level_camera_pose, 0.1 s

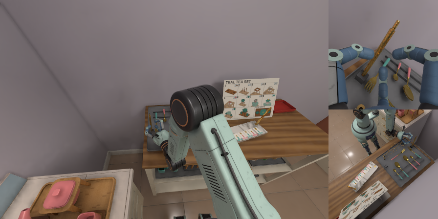R -67 545 443, -47 1 88, 88 -1 47, 36, tips 0 -26 133, 22 13 132, -23 13 133. Base. Head -3 44. Camera 673, 0 69 72, 100 0 0
R483636361453501588588499547036t500500500i500500500m500500500 B500500500 E500500

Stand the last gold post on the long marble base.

R483637362452501588588499548036t500501500
